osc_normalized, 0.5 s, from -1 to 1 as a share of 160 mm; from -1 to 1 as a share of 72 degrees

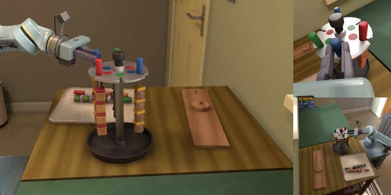R 424 68 257, 87 -45 -18, -46 -89 0, 14. Base. Camera 471 -729 510, 11 90 -42, 99 -11 2

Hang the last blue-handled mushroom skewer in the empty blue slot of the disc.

[0.025, -0.016, -0.022, 0.000, 0.000, 0.000, 1.00, 0.000, 0.000, 0.000]
